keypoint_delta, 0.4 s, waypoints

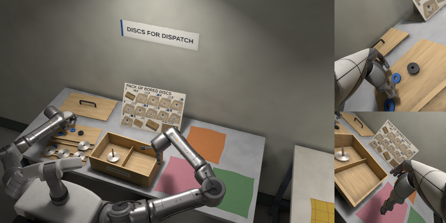R -23 1307 1075, 0 100 0, 3 0 100, 104, tips 9 -10 133, 25 112 135, 6 113 135, -11 113 131. L -607 1492 1450, 0 100 0, -40 0 -92, 30, tips 14 -19 122, 16 -82 124, 6 -47 81, -11 -44 71. Base. Camera 1539, 1 68 73, 100 -2 0

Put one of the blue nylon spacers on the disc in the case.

R500500500 L496505501508500497508500497t500500500i500500500m500500500r500500500 B500500500
